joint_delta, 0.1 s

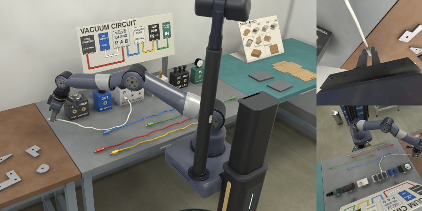R joints -44 74 22 5 64 -13, 595 531 946, 20 30 -93, -82 57 0, 15. Torso joints 533. Base. Camera -819 902 1867, 70 -49 -52, -56 -83 4

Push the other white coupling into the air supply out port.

R500493501498506506485 B500500500
